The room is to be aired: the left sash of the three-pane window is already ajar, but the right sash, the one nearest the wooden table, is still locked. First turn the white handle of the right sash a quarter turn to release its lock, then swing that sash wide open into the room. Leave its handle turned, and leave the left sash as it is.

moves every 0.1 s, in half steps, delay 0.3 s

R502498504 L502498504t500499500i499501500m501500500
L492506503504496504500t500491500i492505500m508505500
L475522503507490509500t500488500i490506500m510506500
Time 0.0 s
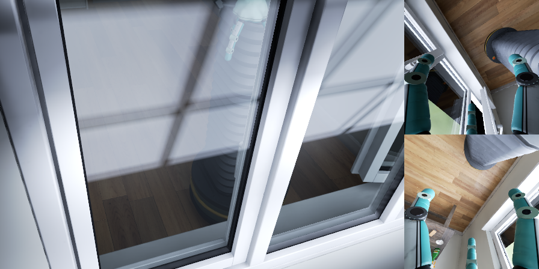C539 R498607589500600500537500407142t500418647i571541647m429541647e476560655 L543623510500600500463500593142t500582647i571459647m429459647e612554501

L457540505517480514500t500489500i490506500m510506500
L447552508528472517500t500492500i491505500m509505500
L449550511538466518500t500494500i490505500m510506500
L458544514542464517500t500495500i490505500m510506500
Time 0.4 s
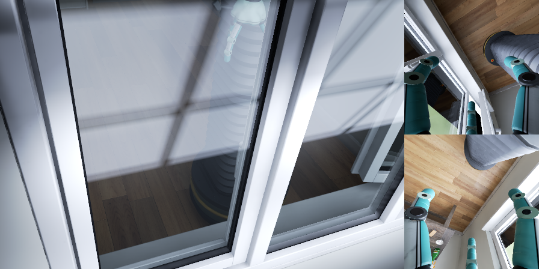C539 R498607590500600500537500407142t500418647i571541647m429541647e476560655 L539627510496600505458494590125t500571647i561465647m439465647e611557499

L470534515543464515500t500495500i490505500m509505500
L476526514545466515500t500493500i490506500m510506500
L481520510545468515500t500492500i490506500m510506500
L483520506547468515500t500492500i490506500m510506500
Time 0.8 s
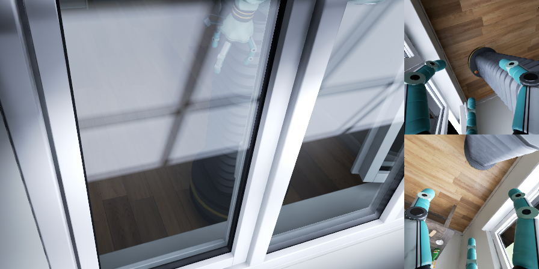C539 R498608589500600500537500407142t500418647i571541647m429541647e476560655 L530636513483595528441468574104t500564647i550471647m450471647e610571493

L484520502544468517500t500492500i496503500m504502500
L486522501544468519500t500492500i496503500m504502500
L488522499544466519500t500491500m503501500
L488526497542466521500t500495500i499501500m501501500
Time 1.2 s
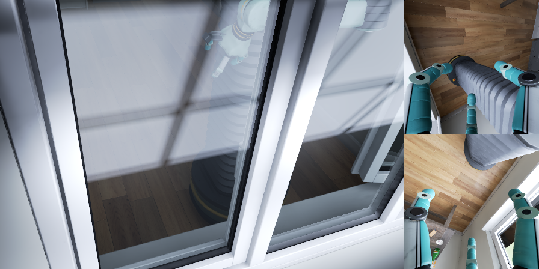C539 R498607590500600500537500407142t500418647i571541647m429541647e476560655 L525640514467581548432444548081t500554647i540477647m460477647e615586489

L488530495540464520500t500493499i488507498m512507498
L489534493540464520500t500496500i499500500m501501500
L491536493538462520500t500492499i491505498m509505498
L489538493538460518500t500499500i505497500m496497500e541598533
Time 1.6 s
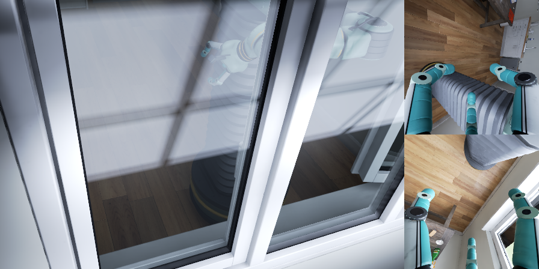C539 R498607589500600500537500407142t500418647i571541647m429541647e476560655 L522645513447561559433427515071t500546647i537479647m463479647e623605490

L491542493536458518500i504498500m496498500e536596538
L489542493537458516500e532594542
L489542493535458516500
L488540495535458514500
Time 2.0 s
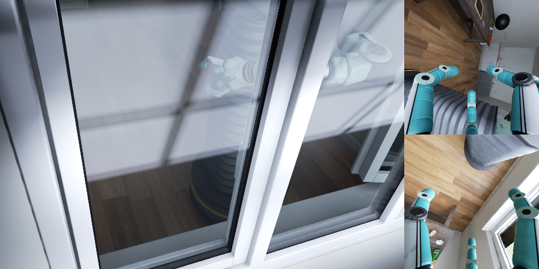C539 R498607589500600500537500407142t500418647i571541647m429541647e476560655 L519652511426539555443421480065t500542646i535480646m466480646e631623496

L490536495537456512500
L493536493537456512500
L493532491537456512500
L493526491537458510500
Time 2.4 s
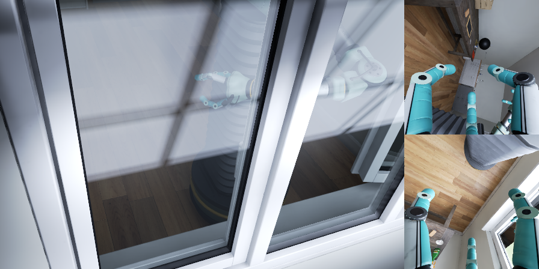C539 R498607589500600500537500407142t500418647i571541647m429541647e476560655 L516659509411521540459425448069t500543646i537479646m463479646e636640505

L495522489539460510500
L498518486541460508500
L498514484543460509500
L498510482543462509500
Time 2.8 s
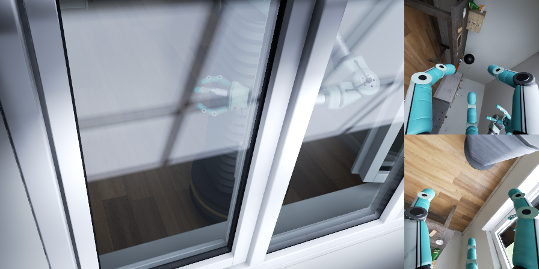C539 R498607589500600500537500407142t500418647i571541647m429541647e476560655 L514665506402508518481439423069t500543646i537479646m463479646e640653516

L498508478543464509500
L499506474545466509500
L497504468545466509500
L496504463548468507500
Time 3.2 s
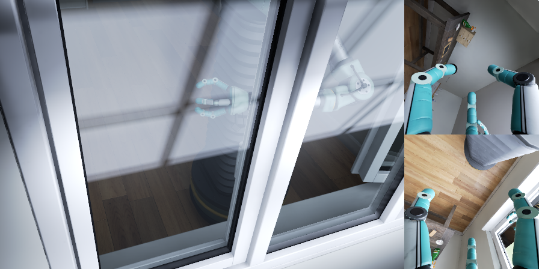C539 R498607589500600500537500407142t500418647i571541647m429541647e476560655 L513667502400501495505463407069t500543646i537479646m463479646e640660523

L495504457548468505500
L491506449548468501500
L490506441546468499500
L489506434545466495500
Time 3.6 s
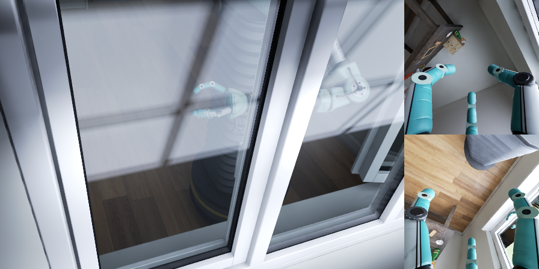C539 R498607589500600500537500407142t500418647i571541647m429541647e476560655 L513669494403502474525493404069t500543646i537479646m463479646e638662523

L490506426543462493500
L490506421539460488500
L495506419534456484500
L501502420528454479500
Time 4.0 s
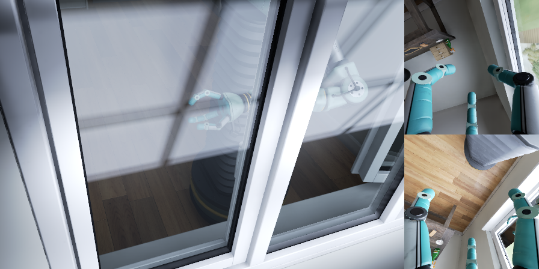C539 R498607589500600500537500407142t500418647i571541647m429541647e476560655 L510671481411514456546519413069t500543646i537479646m463479646e633658515

L506502428521452476500
L509502437515450475500
L509504453511448475500
L509504469507446477500
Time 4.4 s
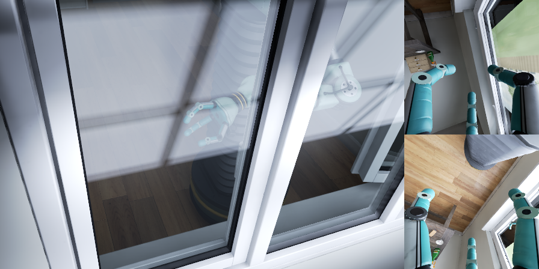C539 R498607589500600500537500407142t500418647i571541647m429541647e476560655 L510673465429533438570527434069t500543646i537479646m463479646e622655507

L509504487501446476500
L512504501496444479500
L517504514494444481500
L524506523492444483500
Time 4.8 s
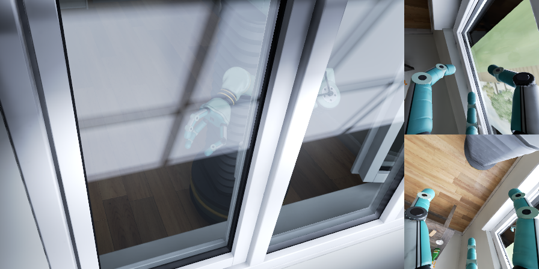C539 R498607589500600500537500407142t500418647i571541647m429541647e476560655 L512675457459545421591517462069t500543646i537479646m463479646e605664510

L533506526490444485500
L543506527485442486500
L554506526481444488500
L562508525477446488500
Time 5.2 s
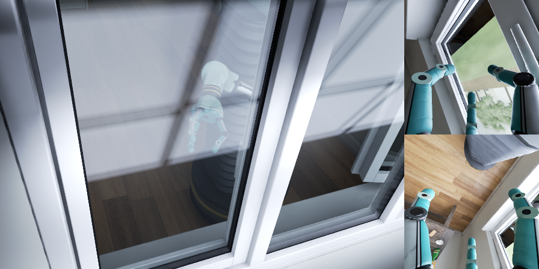C539 R498607590500600500537500407142t500418647i571541647m429541647e476560655 L517676460493545411600506495069t500543646i537479646m463479646e586675523

L558506518477454490500
L547504513479466490500
L529500507485478494500
hold
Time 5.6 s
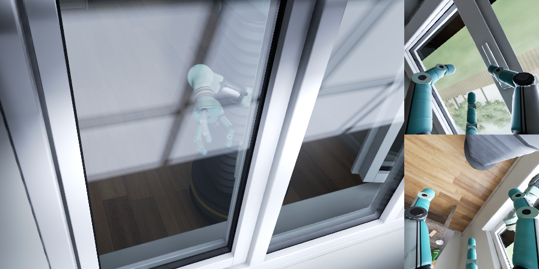C539 R498607589500600500537500407142t500418647i571541647m429541647e477560655 L528678463526532409596501528069t500543646i537479646m463479646e577680533

L506498503498496500500
Le499494494
hold
hold
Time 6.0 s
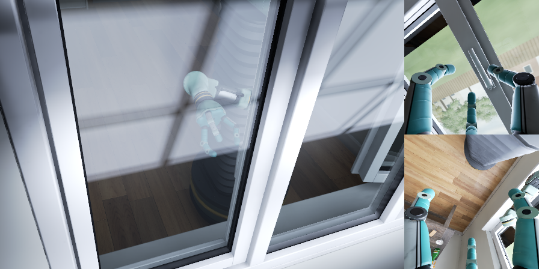C539 R498607589500600500537500407142t500418647i571541647m429541647e477560655 L532678464536526410593500537069t500543646i537479646m463479646e576681535

L502496504
Lt500499500i499500500m501500500
L507500495t500491500i492504500m508504500
L514508479t500488500i490506500m510506500
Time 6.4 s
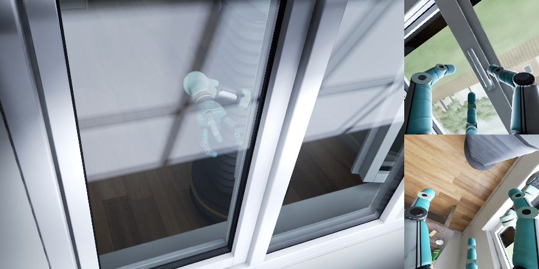C539 R498607589500600500537500407142t500418647i571541647m429541647e476560655 L532678464536526410593500537069t500543646i537479646m463479646e577681535

L524516462t500488500i490506500m510506500
L531522451t500499500i498501500m502501500
L534524445t500491498i489506497m511506497
L534524443t500497500i497502500m503502500
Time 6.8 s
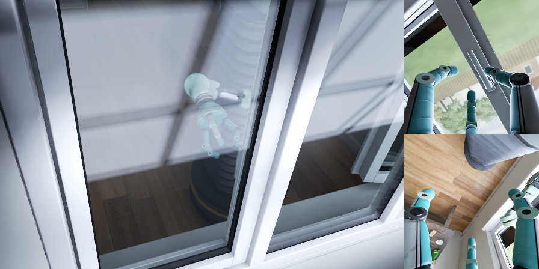C539 R498607590500600500537500407142t500418647i571541647m429541647e476560655 L534680460536526410593500537050t500532646i529483646m471483646e579680533

L527518451t500491498i490506497m510506497
L520510464t500483494i480511491m520511491
L506502479498500504500t500497499i496502499m504502499e504486478
L493496489495500512500t500506502i506496503m493496503
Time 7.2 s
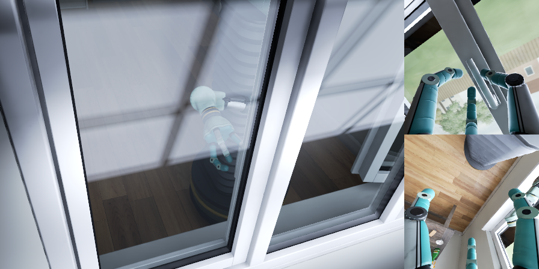C539 R498607589500600500537500407142t500418647i571541647m429541647e476560655 L539685449536526410593500537036t500526646i523487645m477487645e584678527

L477494488492502521500t500509503i514493506m486493506
R500498500 L467490484489502529500t500506503i509495504m490495504
L463486486486502533500i504498501m497498501
L461482488484500537500t500496499
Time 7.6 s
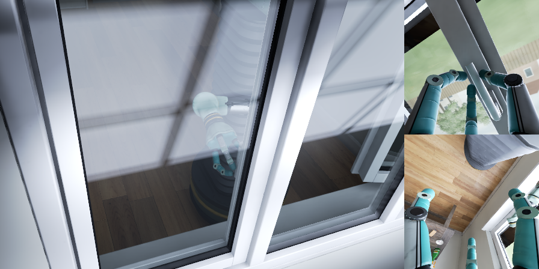C539 R498607590500600500537500407142t500418647i571541647m429541647e476560655 L539685446535525410593507537036t500529647i521488645m479488645e584676525

L457478489484502539500t500489498
L455476487484502540500t500481496
L449472487483504542500t500472495
L445470484483504542500t500463494
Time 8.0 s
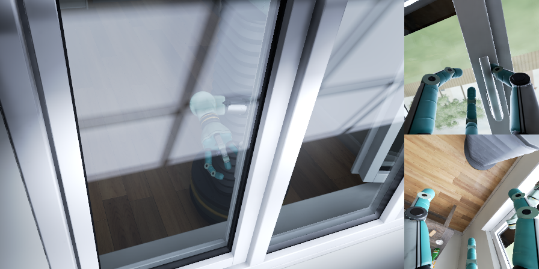C539 R499607590500600500537500407142t500418647i571541647m429541647e476560655 L534683443531524408589528537055t500550649i524486646m476486647e581675524

L445464484483504542500t500458492
L449456487481504542500t500454489
L457450489479504544500t500452487e485488490
L464444494479504544500t500452484e487488489
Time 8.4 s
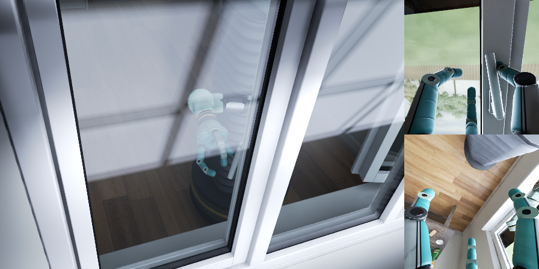C539 R499607589500600500537500407142t500418647i571541647m429541647e476561655 L529679441525523406579551533056t500552649i525486646m476486647e577674524

L472438495479502542500t500456484
L476432497479502542500t500460483
L478428500480502540500
L481422504480502540500
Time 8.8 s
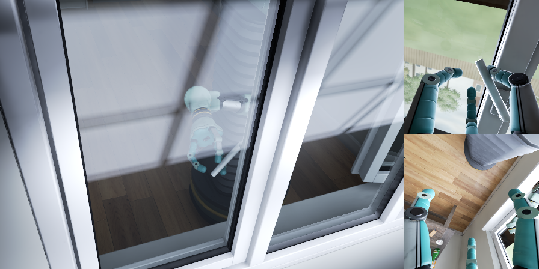C539 R498607589500600500537500407142t500418647i571541647m429541647e476560656 L523674439519519404564572527045t500536648i525486646m476486647e576674524

L487420507480500540500
L493420509480500540500
L501418512480500540500
L507418513480498538500e497494492
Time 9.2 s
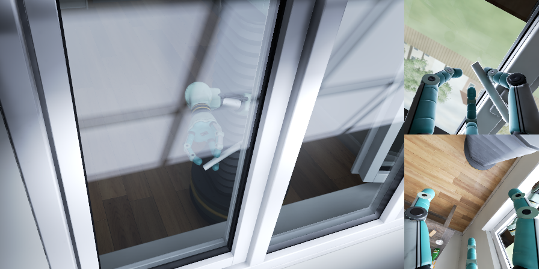C539 R498608589500600501537500407142t500418647i571541647m429541647e476560656 L521667438514514402544588519043t500533647i525486646m476486647e576674524

L513422509480498534500
L519432506483498528500
L520456500488498519500
L517484494491496509500
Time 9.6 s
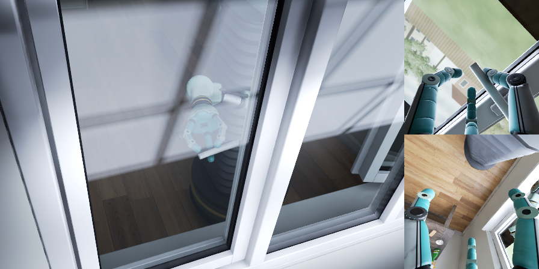C539 R497608589500600500537500407142t500418647i571541647m429541647e476560656 L519659439511508401522597510042t500531647i525486646m476486647e576674525

L509504489
L503512488t500474488
L497510492t500483491
L497506494t500491496
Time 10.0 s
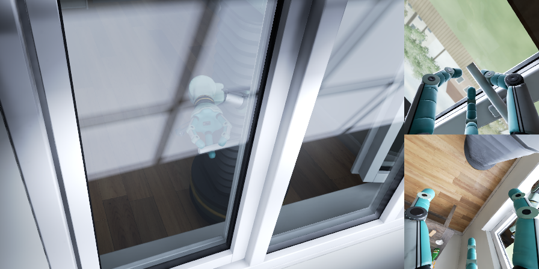C539 R498607589500600500537500407142t500418647i571541647m429541647e476560656 L522659437512504401513599505033t500518642i525486646m476486647e577675525

L496502496t500499500
Lt500505504
Lt500510506
Lt500516508
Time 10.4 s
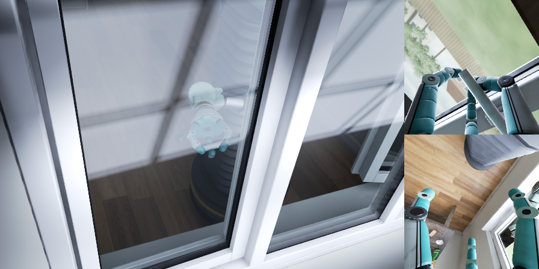C539 R498607590500600500537500407142t500418647i571541647m429541647e476560656 L522661435512502401513599504025t500505636i525486646m476486647e577674524

Lt500517507
Lt500514504
Lt500508502
hold
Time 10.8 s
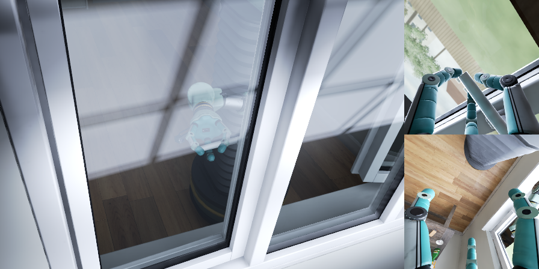C539 R498607589500600500537500407142t500418647i571541647m429541647e476560655 L521661434512503401513599505035t500520645i525486646m476486647e576674524

L504494504
L506494505
L506494505
hold
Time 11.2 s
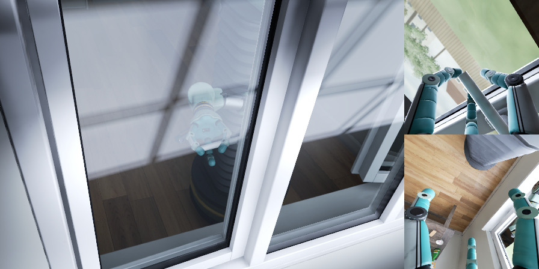C539 R498607589500600500537500407142t500418647i571541647m429541647e476560655 L521661435512503401513599505040t500528646i525486646m476486647e576674524

hold
Lt500497500i497502500m503502500
Lt500488501i492505501m508505501
Lt500485499i489507498m511507498
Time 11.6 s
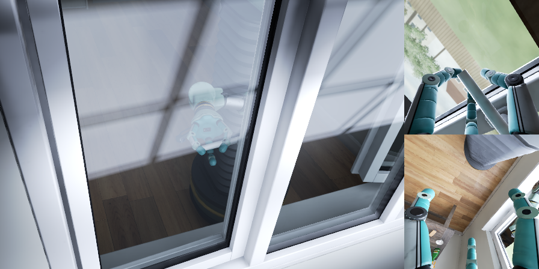C539 R498607589500600500537500407142t500418647i571541647m429541647e477560655 L522661435512503401513599505040t500528646i525486646m476486647e577674524

Lt500484498i488507497m512507497
Lt500481494i487507495m514508495
Lt500484494i488507495m512507495
Li488507495m512507494
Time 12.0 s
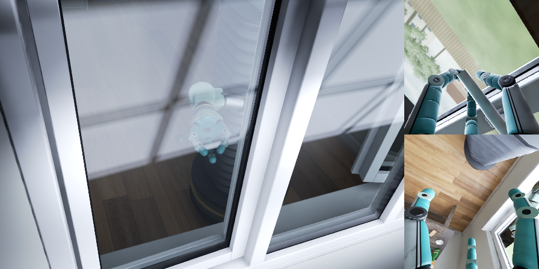C539 R498607589500600500537500407142t500418647i571541647m429541647e477560655 L522661435512503401513599505016t500514646i515492645m485492646e577674524

Li489507495m510507495
hold
hold
hold
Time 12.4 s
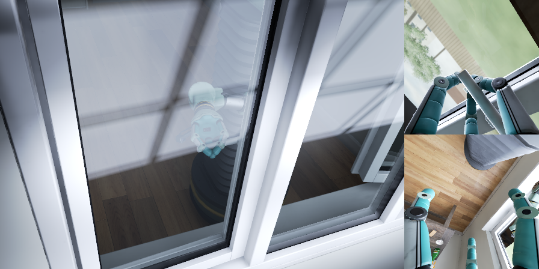C539 R498607589500600500537500407142t500418647i571541647m429541647e477560655 L522661435512503401513599505000t500504644i507495644m493495643e577674524

hold
hold
hold
L500494504
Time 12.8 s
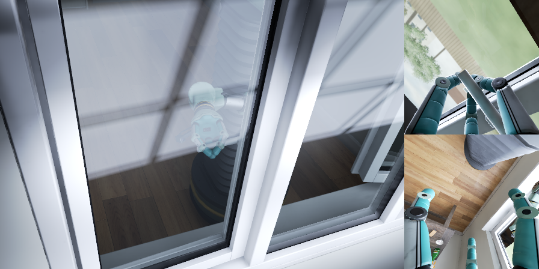C539 R498607589500600500537500407142t500418647i571541647m429541647e477560655 L522661435512503401513599505000t500505644i507496644m493495644e577674524

hold
hold
hold
L497496514
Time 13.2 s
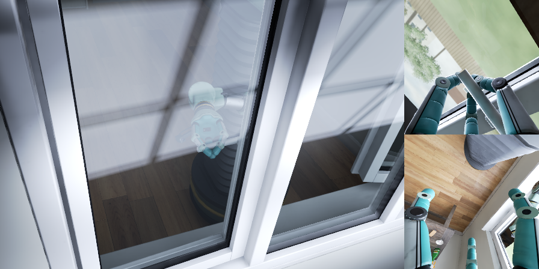C539 R498607589500600500537500407142t500418647i571541647m429541647e477560655 L522661435512503401513599505000t500505644i507496644m493495644e577674524

L489496525498500500500
L478496540494500497500t500490494
L468494555492500497500t500487492e476508522
L454494572492500495500e467508529
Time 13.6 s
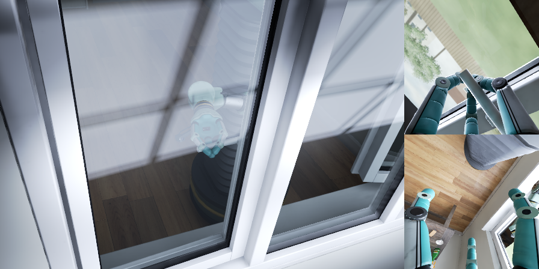C539 R498607589500600500537500407142t500418647i571541647m429541647e477560655 L521661436512503401513599505000t500505644i507496644m493496644e576674525

L443492582491500493500i487507492
L435492586491500493500i485509489
L431494583491500493500
L429494577493498491500
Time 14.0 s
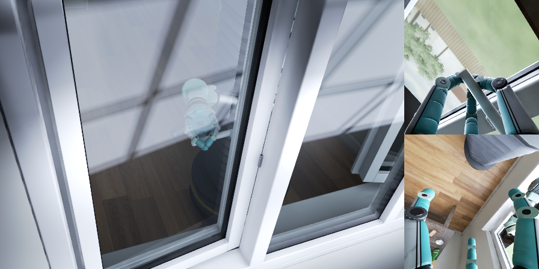C539 R498607589500600500537500407142t500418647i571541647m429541647e476560655 L515661446513498401517599500000t500505644i507496644m493496644e572676530

L430494571493498489500
L429494567493498489500
L429496561495500489500e435482529
L434496553497500490500
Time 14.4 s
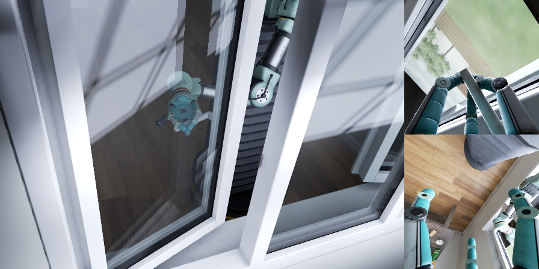C539 R498607590500600500537500407142t500418647i571541647m429541647e476560655 L502661461513492401522597495000t500505644i506496644m493496644e561677538

L441496546497500490500
L450496537497498492500
L457498530499498494500m509506494
L468498521501500494500
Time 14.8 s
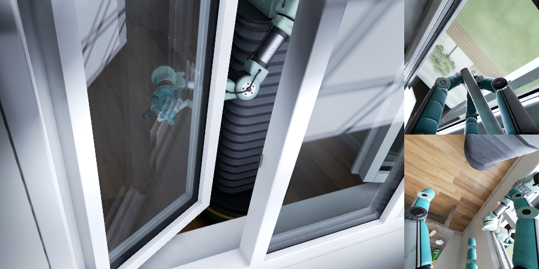C539 R498607589500600500537500407142t500418647i571541647m429541647e477560655 L489660470513489401529596493000t500504644i506495644m493495644e551674544

L478498516
L491498509
hold
hold
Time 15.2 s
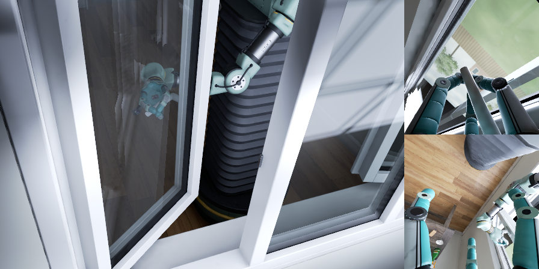C539 R498607590500600500537500407142t500418647i571541647m429541647e476560655 L482660475513487402532594492000t500504644i506495644m493495644e544671547

hold
hold
Lt500516503i512495503m490495502
Lt500525503i519490503m482490503
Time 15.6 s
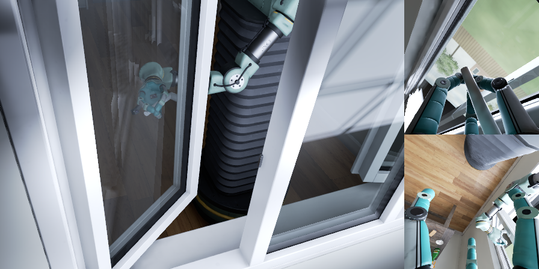C539 R498607589500600500537500407142t500418647i571541647m429541647e477560655 L482660475513487402532594492000t500504644i506495644m493495644e543671547

L500498504i520490503m481490502
Lt500516501i519491502m487492501
Lt500506500i513495500
Lt500502500i505498500m498499500
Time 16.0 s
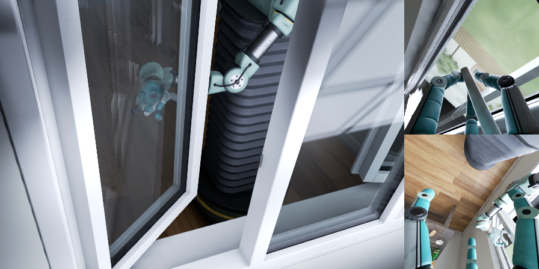C539 R498607589500600500537500407142t500418647i571541647m429541647e477560655 L482661475513488402532594492031t500524647i519487646m480488646e544671547

Li499501500
L502496504i496502500
L501496506
L499496510
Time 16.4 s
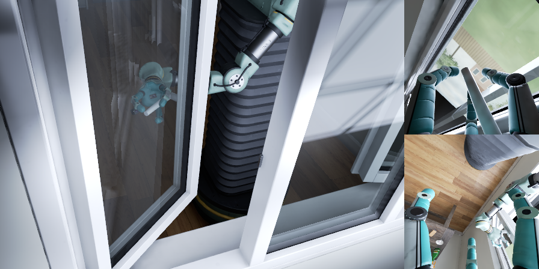C539 R498607589500600500537500407142t500418647i571541647m429541647e476560655 L481661475513488402533594492046t500530647i529483647m474485646e543671547

L494496519
L486494533
L480494558498500498500
L474496590498502496500
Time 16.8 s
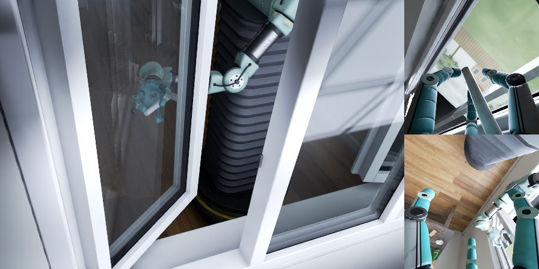C539 R498607589500600500537500407142t500418647i571541647m429541647e476560655 L481661476512488402533594492044t500530647i526485646m474485646e543671548

L480500616499506488500
L492500628498510480500e514528558
L517504626499512472500e541542547
L542506619497514468500
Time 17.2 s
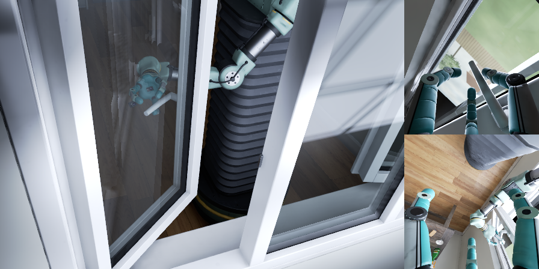C539 R498607589500600500537500407142t500418647i571541647m429541647e476560655 L477661491511487401535593491044t500530647i526485646m474485646e541673557

L570512598498516464500
L597516569498516464500
L617518535498516464500
L626518505498516466500e646536451
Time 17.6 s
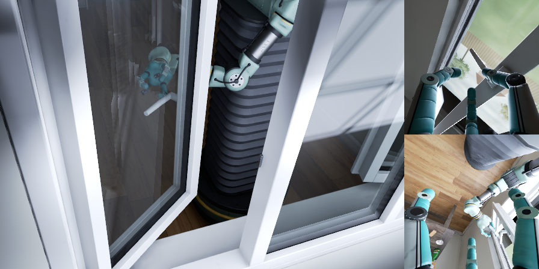C539 R498607590500600500537500407142t500418647i571541647m429541647e477560655 L482662512499485401552584487044t500530647i526485646m474485646e553682565

L627516481497514468500e648520435
L626514465497514470500e648504429
L623514455497512472500e649488427
L619510444497512472500e647472421
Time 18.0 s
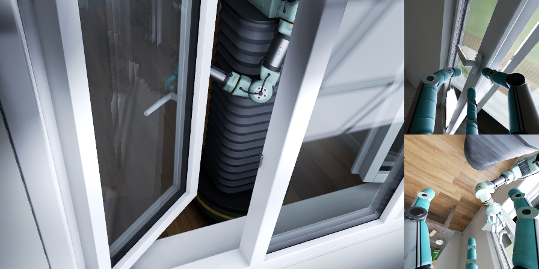C539 R498607590500600500537500407142t500418647i571541647m429541647e477560655 L504666515485486402568571479044t500530647i526485646m474485646e580690557

L610508433497512470500e642454415
L601508422499514468500e637434408
L584506410500516466500e619416398
L559506396500516464500e596400392
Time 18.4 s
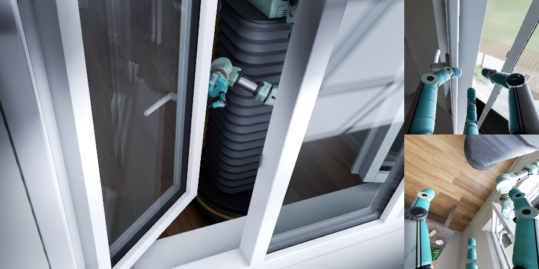C539 R498607589500600500537500407142t500418647i571541647m429541647e476560655 L525669505474488404578556472044t500530647i526485646m474485646e608686542

L526506386498516466500e556400393
L490506382499514470500e514412403
L467506396500510478500e482438426
L459504417e467464450
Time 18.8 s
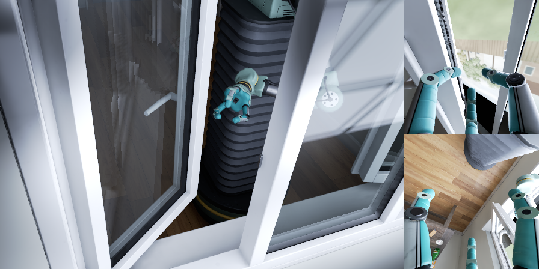C539 R498607589500600500537500407142t500418647i571541647m429541647e476560655 L536671486462495408585537462044t500530647i526485646m474485646e626668523

L459502451e462490476
L459498488e458512494
L456498519500500500500
L447498541
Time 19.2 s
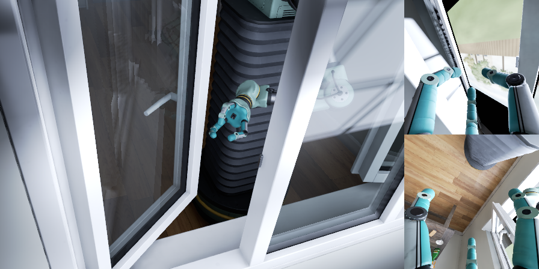C539 R498607589500600500537500407142t500418647i571541647m429541647e476560655 L529673469457498410586529459044t500530647i526485646m474485646e622660512

L434496553
L412496567
L396496573500498502500i502496501e391560545
L388496573i502495501
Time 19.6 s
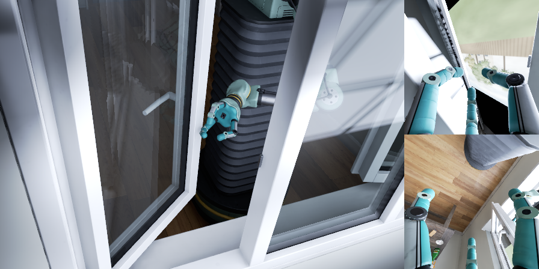C539 R499607589500600500537500407142t500418647i571541647m429541647e476560655 L520673474457498410586529459042t500530647i525488646m474485646e614667515

L384496566
L383496560i501496500
L384496552
L384496546500500500500i501498500e377504543
